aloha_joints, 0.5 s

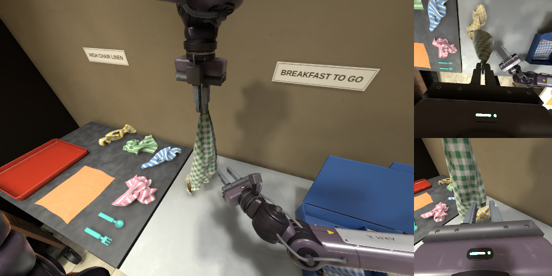R joints 74 50 -116 134 36 -43 56, 453 17 260, 77 59 -25, 61 -79 0, 29. L joints 159 6 -138 83 -76 71 136, 474 103 503, 0 0 -100, -15 -99 0, 8. Torso joints 766. Base. Head 12 40. Camera 138 17 687, 75 16 -65, 21 -98 0
[2.776, 0.111, -2.400, 1.448, -1.321, 1.235, 2.374, 0.07, 1.286, 0.870, -2.030, 2.347, 0.621, -0.751, 0.973, 0.26, 0.766, 0.000, 0.000, 0.000, 0.211, 0.699]

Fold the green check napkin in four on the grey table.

[2.776, 0.112, -2.400, 1.449, -1.321, 1.235, 2.374, 0.04, 1.268, 0.820, -2.013, 2.309, 0.654, -0.777, 0.962, 0.26, 0.766, 0.000, 0.000, 0.000, 0.212, 0.702]
